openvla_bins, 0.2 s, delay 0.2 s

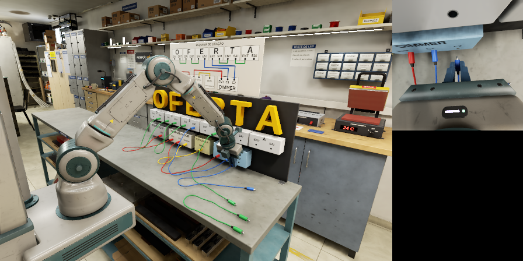R 177 156 1030, 27 77 58, 75 21 -63, 11. Base. Camera 1363, 2 -96 -29

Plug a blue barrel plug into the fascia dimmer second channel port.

132 127 130 128 128 128 1 128 128 128
